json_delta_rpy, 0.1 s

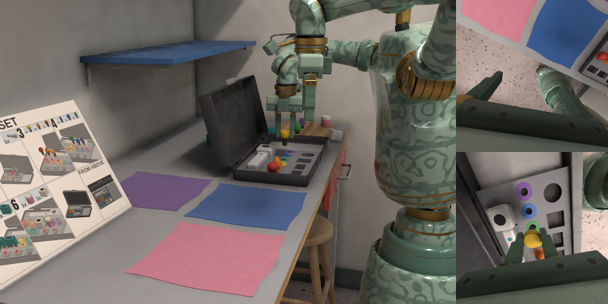R 428 -68 106, 0 -1 -100, -98 21 0, 31. L 383 376 267, 0 0 -100, 0 -100 0, 110. Base. Camera 438 1433 469, 11 -96 -27, -99 -11 -1

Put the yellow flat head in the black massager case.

{"right": {"position": {"x": 3.5, "y": 16.9, "z": -10.8}, "grip": 0.26}}
